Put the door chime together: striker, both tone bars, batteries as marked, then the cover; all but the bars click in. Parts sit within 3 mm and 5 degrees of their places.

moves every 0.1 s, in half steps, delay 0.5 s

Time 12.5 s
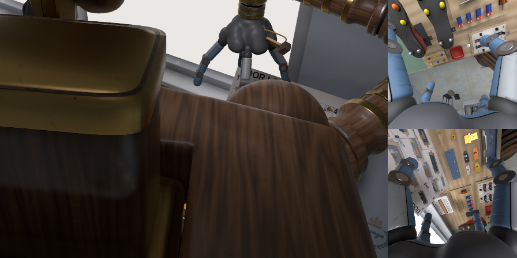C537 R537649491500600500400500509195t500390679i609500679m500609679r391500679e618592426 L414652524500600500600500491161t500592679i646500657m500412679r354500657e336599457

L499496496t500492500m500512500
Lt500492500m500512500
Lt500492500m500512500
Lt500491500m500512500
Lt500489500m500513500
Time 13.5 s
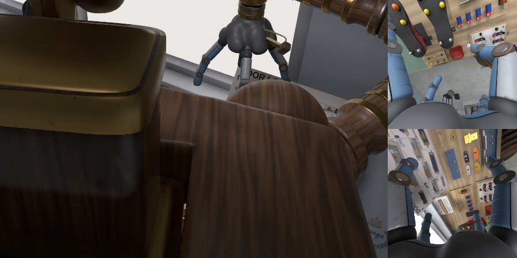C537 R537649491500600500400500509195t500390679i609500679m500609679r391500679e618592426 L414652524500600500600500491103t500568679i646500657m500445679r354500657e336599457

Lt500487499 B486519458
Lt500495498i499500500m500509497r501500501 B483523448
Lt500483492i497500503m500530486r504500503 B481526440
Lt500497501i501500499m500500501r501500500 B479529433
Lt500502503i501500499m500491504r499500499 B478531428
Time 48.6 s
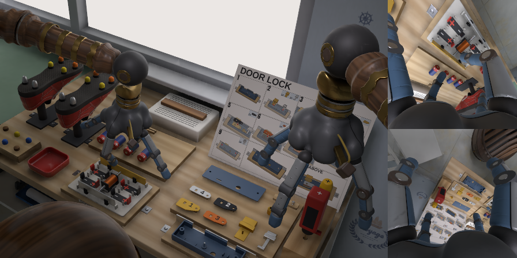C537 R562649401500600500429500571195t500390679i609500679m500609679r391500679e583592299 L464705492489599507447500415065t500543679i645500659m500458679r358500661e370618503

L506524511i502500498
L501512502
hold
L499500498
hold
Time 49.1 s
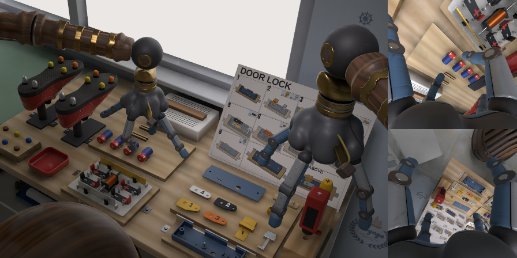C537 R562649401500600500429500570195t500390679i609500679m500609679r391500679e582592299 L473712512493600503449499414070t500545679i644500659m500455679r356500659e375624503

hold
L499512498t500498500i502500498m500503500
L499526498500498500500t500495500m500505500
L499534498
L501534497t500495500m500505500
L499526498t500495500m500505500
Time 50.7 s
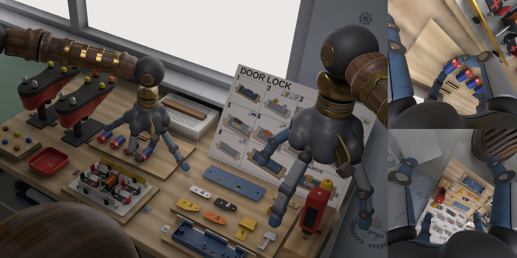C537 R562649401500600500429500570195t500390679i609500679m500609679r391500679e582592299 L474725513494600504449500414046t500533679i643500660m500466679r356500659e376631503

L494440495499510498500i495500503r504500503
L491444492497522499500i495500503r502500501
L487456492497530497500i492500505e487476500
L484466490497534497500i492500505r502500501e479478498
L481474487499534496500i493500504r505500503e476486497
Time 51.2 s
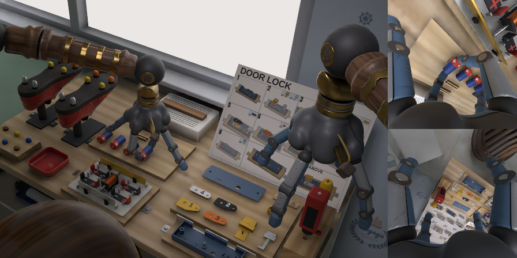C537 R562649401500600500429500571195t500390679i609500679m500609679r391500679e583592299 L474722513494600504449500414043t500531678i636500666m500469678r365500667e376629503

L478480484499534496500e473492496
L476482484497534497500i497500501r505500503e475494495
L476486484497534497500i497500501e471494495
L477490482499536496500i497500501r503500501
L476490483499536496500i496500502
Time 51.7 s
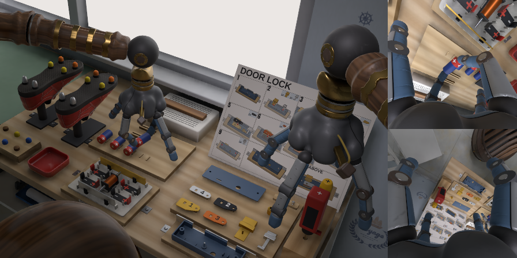C537 R562649401500600500429500570195t500390679i609500679m500609679r391500679e583592299 L471708511497600503429500429042t500531678i625500673m500469678r371500671e369621502

L477490482499534496500i496500502r503500501
L476494483501534496500i497500501r504500502
L476496483501534496500r505500502
L476496483499534496500e474500491
L476498483501534496500e472498490
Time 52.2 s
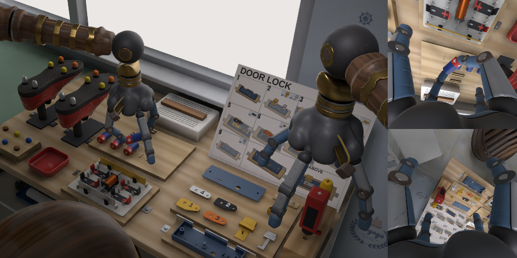C537 R562649401500600500429500570195t500390679i609500679m500609679r391500679e583592299 L465705507501600502411502454042t500531678i619500675m500469678r377500674e361619501

L476498483501534496500e472502490
L476500483501534496500e469506489
L476500483503534495500e471502488
L475502481503534495500
L475504481503534495500
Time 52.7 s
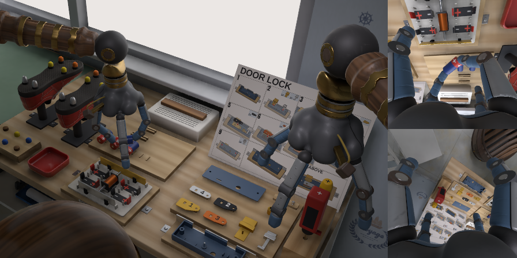C537 R562649401500600500429500571195t500390679i609500679m500609679r391500679e583591299 L458703502507600501401507490042t500531678i615500677m500469678r383500677e349619497

L473506481503534495500
L471510482503534495500
L470514478503532495500
L469518476503530497500e472508484
L477530482501518497500e482512489
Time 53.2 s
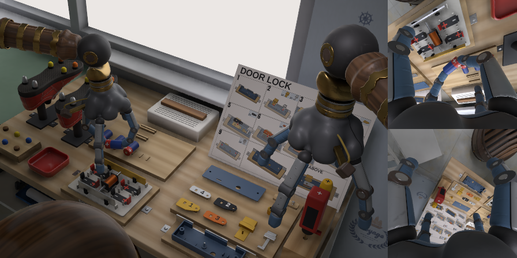C537 R562649401500600500429500570195t500390679i609500679m500609679r391500679e583592299 L452704497512599500404511524042t500531678i615500677m500469678r384500677e339620493

L486538488
L494530494500500500500
L497514497
hold
hold
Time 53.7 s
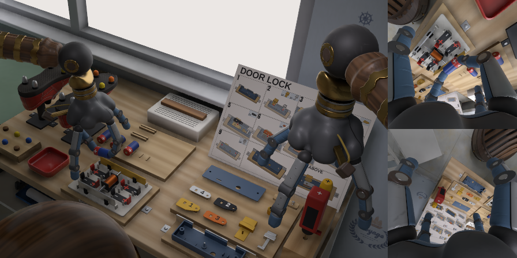C537 R561649401500600500429500570195t500390679i609500679m500609679r391500679e583592300 L444709492516599498416514552042t500531678i615500677m500469678r384500677e330623488

hold
hold
L499512496503500501500
L499524496503500503500
L497518499504500505500
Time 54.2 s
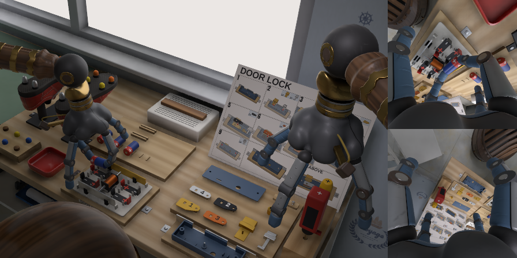C537 R562649401500600500429500570195t500390679i609500679m500609679r391500679e583592300 L443715491516599498416514553042t500531678i615500677m500469678r384500677e329626487

L494506502505498509500
L497504497509498514500
L504506492512500519500
L507508496511500513500
L507508496504500505500
hold
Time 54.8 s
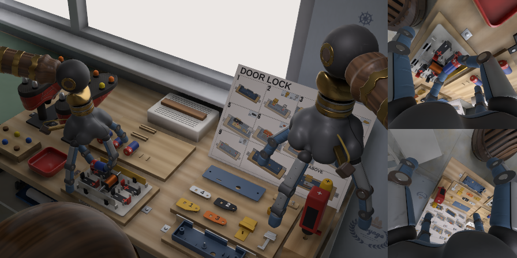C537 R562649401500600500429500570195t500390679i609500679m500609679r391500679e583592300 L443718491513599500416511553042t500531678i615500677m500469678r384500677e331627488

Lt500484492m499519491r501500500
hold
hold
L499502498t500487494m501514494
L499500498t500496498m500505498
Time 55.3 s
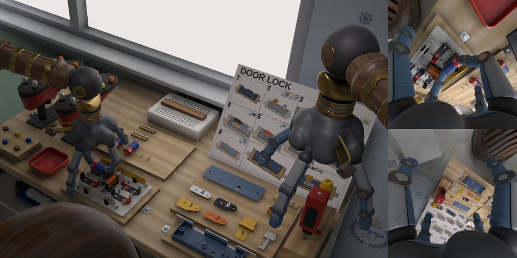C537 R562649401500600500429500570195t500390679i609500679m500609679r391500679e583592300 L443720491503600507415499553042t500532679i615500677m500470678r384500677e340625493

L499498498t500501500m500499500
L499494498t500501500
L499476498496500501500t500501500m500498500
L500460500492500501500t500501500m500497500e505474503
L500470500t500502500i502500499m500497500r498500499
Lt500502499i515500492m500496500r484500492
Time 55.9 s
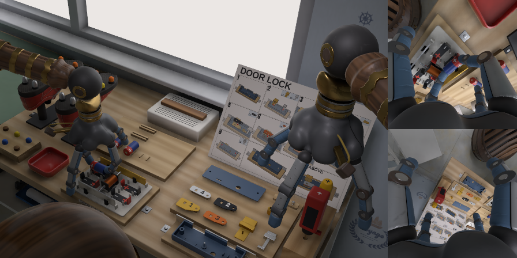C537 R562649401500600500429500570195t500390679i609500679m500609679r391500679e583592300 L443720491503600507415499553045t500534679i615500677m500470678r385500677e340624493

Li517500491r479500489
Li517500490m500498501r483500490
Li515500490r485500489
Lt500498500i514500489m500500501r488500491
Lt500493500m500507500
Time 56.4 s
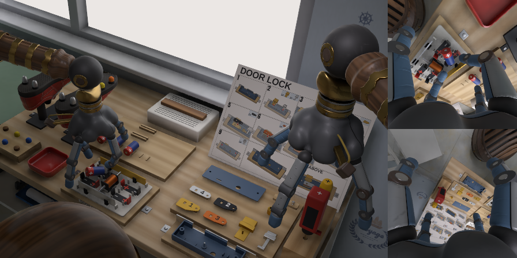C537 R562649401500600500429500571195t500390679i609500679m500609679r391500679e583592299 L443714491502600503415500553051t500537679i620500675m500466678r380500675e340620493

L497500499t500489500m500512500
Lt500489500m500513500
Lt500488500m500512499
Lt500491496i503500498m500514493r501500500
Lt500499500i504500496m500502500r499500499
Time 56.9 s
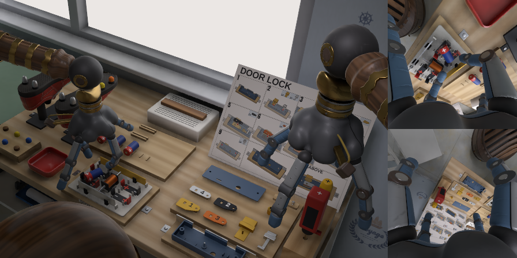C537 R562649401500600500429500571195t500390679i609500679m500609679r391500679e583592300 L443714491502600503415500553049t500534679i643500661m500465679r355500658e340621493

Lt500499500m500502500
Lt500485492i498500502m500521488r499500499
Lt500501501i501500499m500499501r497500497
Lt500499500i499500500m500502499r498500498
Lt500491495i497500502m500513492r500500499
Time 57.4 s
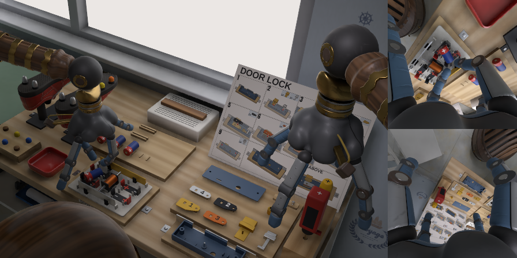C537 R562649401500600500429500570195t500390679i609500679m500609679r391500679e583592300 L443715491502600503415500553016t500519677i644500660m500483676r358500661e340621493

Lt500502501i503500497m500497502r496500496
Lt500507504i508500493m500489506
L499500498t500508505r495500496
Li505500496r495500496
L499500498r495500496
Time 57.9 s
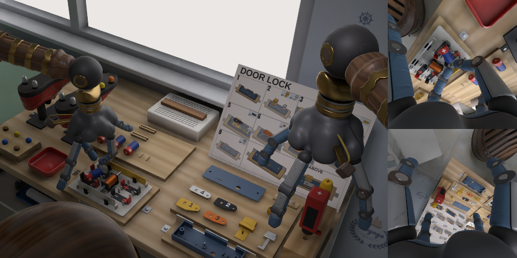C537 R562649401500600500429500570195t500390679i609500679m500609679r391500679e583592300 L443715491502600503415500553000t500512674i640500663m500492672r359500662e340621493

L499500498m500499501
L499500498
L499500498
L499500498r498500498
L499500498
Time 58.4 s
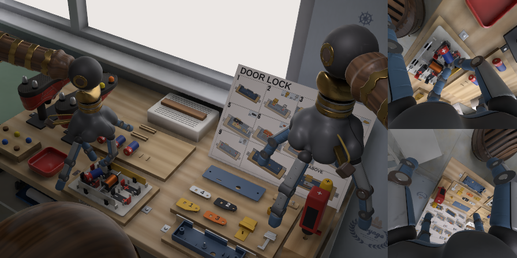C537 R562649401500600500429500570195t500390679i609500679m500609679r391500679e583592300 L443715491502600503415500553017t500519679i646500658m500482678r356500660e340621493

L499502498
L499508498r497500497
L499514498
L499520498
L499522498
L499520498
L499516498
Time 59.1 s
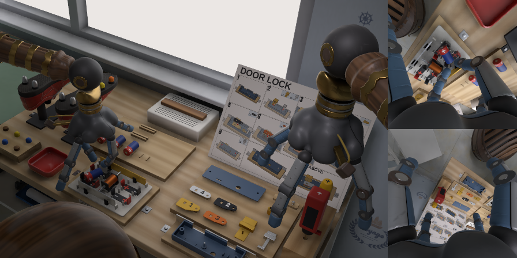C537 R562649401500600500429500570195t500390679i609500679m500609679r391500679e583592300 L443716491502600503415500553018t500519679i646500658m500481679r356500660e340622493

L499510498
hold
hold
L500466500t500503500m501494501
L501436502500498500500t500510500m501487501
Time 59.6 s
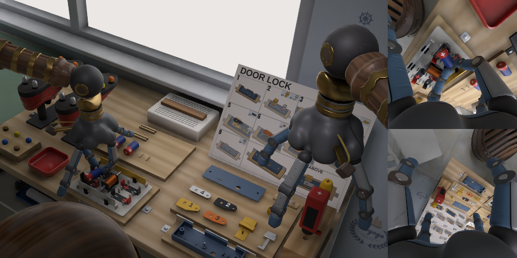C537 R562649401500600500429500570195t500390679i609500679m500609679r391500679e583592300 L443722491502600503415500553018t500519679i646500658m500482679r356500660e340626493

L503438503501484502500t500513500m500485500e508464506
L506456506501470502500t500516500m500484500e519474508
L511468513501464502500t500516500m500483500
L514476517501464502500t500513500m500486500
L516482518501464502500
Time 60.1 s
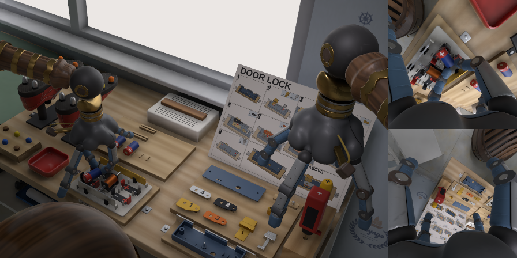C537 R562649401500600500429500571195t500390679i609500679m500609679r391500679e583592300 L443720491502600503415501553018t500519679i646500658m500482678r356500660e340624493

L516486518501464502500
L518490517503464501500
L519492515503464501500e533496512
L521494514503464501500
L523494512503464501500
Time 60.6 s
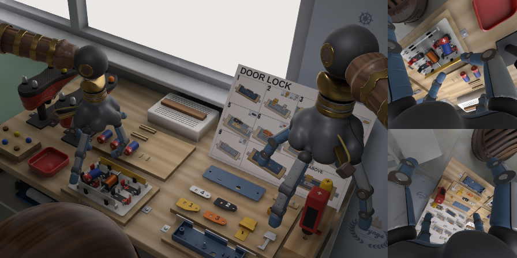C537 R562649401500600500429500571195t500390679i609500679m500609679r391500679e583592300 L445708495500600504404499529064t500542679i646500658m500459678r356500660e343618495

L523496512503464501500
L524496509504464501500
L524496509504464501500
L523498507503466501500
L522500510503466501500e541498510
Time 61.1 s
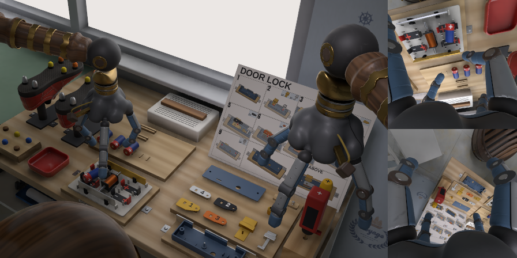C537 R562649401500600500429500570195t500390679i609500679m500609679r391500679e583592300 L451706500497600504400497493071t500545679i646500658m500454678r356500660e350618498

L523502512504464501500e538502509
L520504517506464500500e536506507
L518508517504464501500
L513510521504464501500
L510510524506464500500
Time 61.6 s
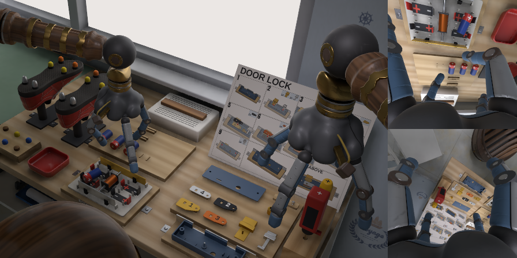C537 R562649401500600500429500571195t500390679i609500679m500609679r391500679e583592299 L458705503493600505410496456071t500545679i646500658m500454678r356500660e360619501

L504514526506464500500
L500518527504468501500
L498524534504480501500
L495526537502492499500e511512501
L494518527
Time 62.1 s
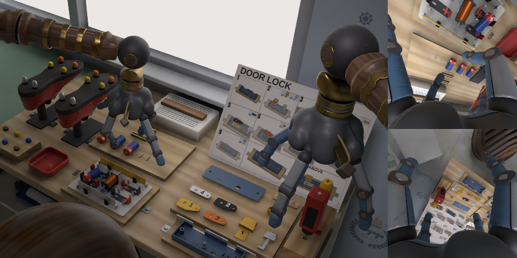C537 R562649401500600500429500570195t500390679i609500679m500609679r391500679e582592299 L463707509490599506432498427071t500545679i646500658m500454678r356500660e367622502

L496508514502500499500
hold
hold
hold
hold
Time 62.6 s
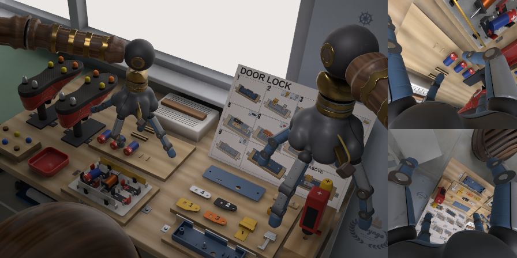C537 R562649401500600500429500570195t500390679i609500679m500609679r391500679e583592299 L463714518488599506448499414071t500545679i646500658m500454678r356500660e369625502

L499512498t500496500m500504500r498500498
L499528496500498500500
L499534496t500496500
L499532498t500496500m500504500
L499526498t500496500
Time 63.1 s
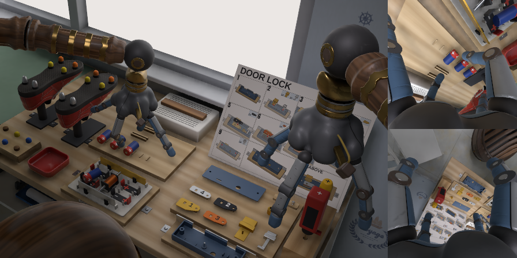C537 R562649401500600500429500571195t500390679i609500679m500609679r391500679e583592299 L463715520488599507448500414071t500545679i646500658m500454678r356500660e369625502

L499520496t500496500m500504500e506508500
Lt500496500m500504500
Lt500496500m500504500
L499498498t500496500m500504500
Lt500496500m500504500
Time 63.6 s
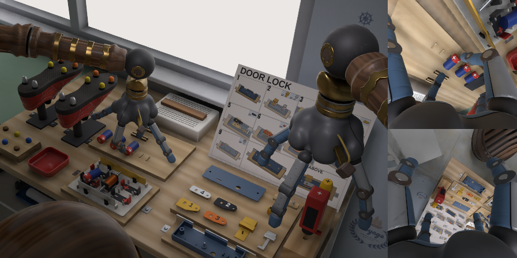C537 R562649401500600500429500570195t500390679i609500679m500609679r391500679e583592299 L463722519488599507449500414060t500539679i646500658m500459678r357500661e370631502

Lt500496500m500504500
Lt500501500m500501500
Lt500495498i498500501m500507497r498500498
Lt500489495i495500504m500515493r502500501
L499494498t500485493i492500506m500521490r505500504
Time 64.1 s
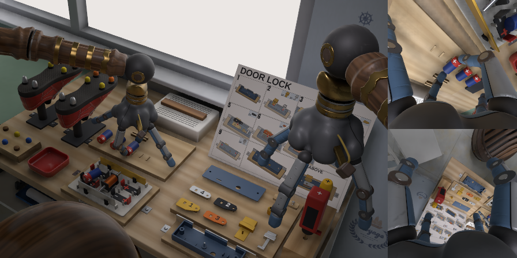C537 R562649401500600500429500570195t500390679i609500679m500609679r391500679e583592299 L463724519488599507449500414048t500533679i646500658m500465678r357500661e370631502

L504474492i492500506r507500505
L507452483t500486493i492500506r505500504
L514450470498510501500i492500505r503500502
L518458465498522501500i492500505r501500500
L519468467497530503500i492500505e523476505
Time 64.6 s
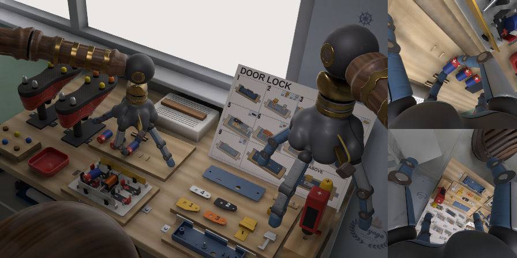C537 R562649401500600500429500570195t500390679i609500679m500609679r391500679e583592299 L463724519488599507449500414043t500531678i642500661m500467678r361500664e370630502

L514474470495534504500i492500505
L512476473495534504500i492500504r496500497
L511478475497534503500i492500504r495500497
L509480476496534501500i493500504
L509478474494534502500e513484502
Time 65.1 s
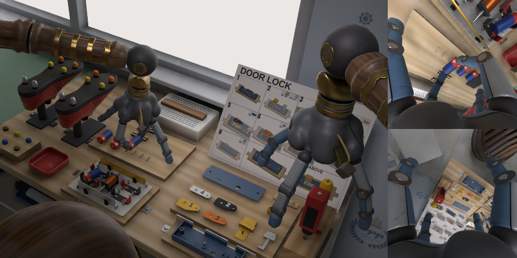C537 R562649401500600500429500571195t500390679i609500679m500609679r391500679e582592299 L466714513489599508440499420043t500530678i629500669m500468678r374500673e372624503

L506480473495534504500
L504482473497534503500
L502484472496534501500
L497486471494534502500
L493490473495534504500e503492501
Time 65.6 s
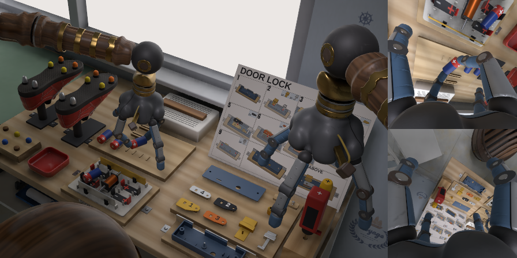C537 R562649401500600500429500570195t500390679i609500679m500609679r391500679e582592299 L469709507488599508419495442043t500530678i619500675m500468678r373500673e374621503

L491492471497534503500e506490500
L489496472496534501500e502490499
L487498473494536502500e496500499
L486498471495534504500e500502500
L488502468495534504500e504500501
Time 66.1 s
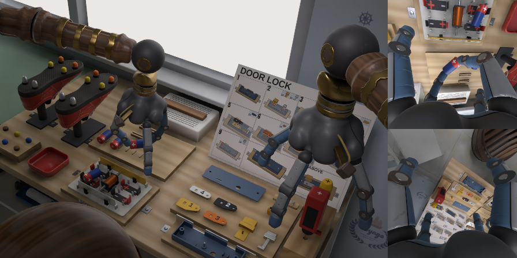C537 R562649401500600500429500570195t500390679i609500679m500609679r391500679e583592299 L470704499488599507403490476043t500530678i616500677m500468678r371500671e376617504

L490504468494534502500
L492506469496534501500
L494508468497534503500
L497508465497534503500
L500512460495534504500
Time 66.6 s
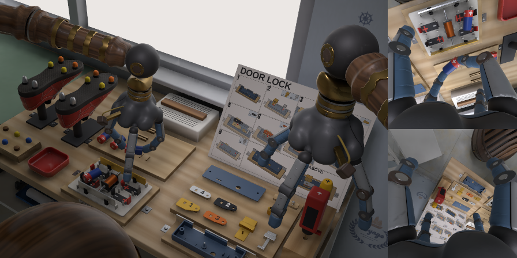C537 R562649401500600500429500570195t500390679i609500679m500609679r391500679e583592299 L468704492488599507401488507043t500530678i616500677m500468678r371500671e374616503

L502516460496530501500
L503530470498516501500e520514502
L500540481
L501528489500500500500
L500512494
